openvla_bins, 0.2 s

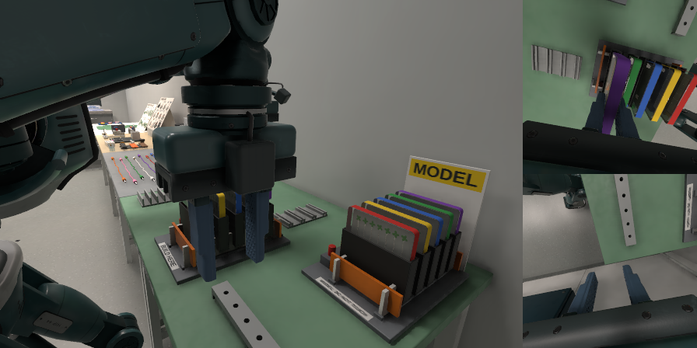R -28 77 249, -1 96 28, 83 -15 53, 40. L -18 -53 643, -1 96 29, -83 15 -53, 16. Base. Camera 358, 1 -96 -28

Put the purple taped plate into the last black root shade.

128 128 128 128 128 128 93 128 133 130 127 127 129 1 128 128 128
